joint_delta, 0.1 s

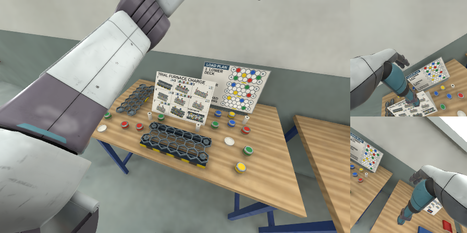R joints 17 107 18 90 105 -76 6, 566 -635 619, 0 0 -100, 100 0 0, 119, tips 21 -14 152, 30 130 154, 6 130 155. L joints 112 8 -52 64 50 -105 42, 824 -43 666, 0 0 -100, -100 0 0, 115, tips 22 11 153, 34 -123 155, 9 -126 154. Torso joints 545. Base. Head 20 46. Camera 135 27 675, 65 24 -72, 34 -94 0

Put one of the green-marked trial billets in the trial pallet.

R498502501502500501502500t500500500 L504551470545558517497482t500490501i500510500m500510500 B500500500
